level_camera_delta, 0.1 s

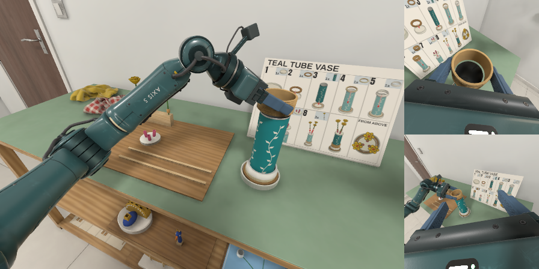R 378 -39 137, -26 29 92, 96 -5 29, 110. L 169 173 390, 87 49 9, 10 0 -100, 78. Base. Head 14 34. Camera 417, 0 56 83, 100 0 0

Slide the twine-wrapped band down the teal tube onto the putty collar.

R500500500 L502509500500500500496 B500500500
